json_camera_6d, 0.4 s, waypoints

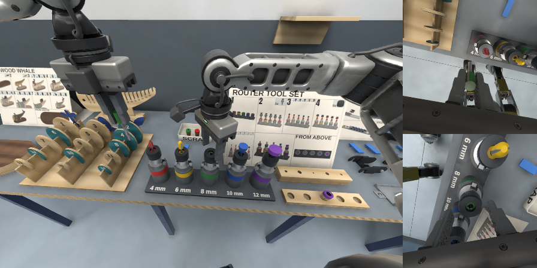R 30 41 383, 0 75 66, -50 -58 65, 56. L -187 -37 306, 0 75 66, 100 4 -4, 15. Base. Camera 462, 0 -75 -66
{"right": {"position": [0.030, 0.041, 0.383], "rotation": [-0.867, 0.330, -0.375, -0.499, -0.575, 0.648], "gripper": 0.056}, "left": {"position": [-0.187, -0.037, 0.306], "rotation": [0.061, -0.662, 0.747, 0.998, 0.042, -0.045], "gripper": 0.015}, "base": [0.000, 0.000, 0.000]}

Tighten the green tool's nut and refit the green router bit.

{"right": {"position": [0.086, 0.003, 0.346], "rotation": [-0.869, 0.328, -0.370, -0.495, -0.575, 0.651], "gripper": 0.064}, "left": {"position": [-0.147, -0.038, 0.307], "rotation": [0.062, -0.662, 0.747, 0.998, 0.042, -0.046], "gripper": 0.000}, "base": [-0.001, 0.000, 0.000]}
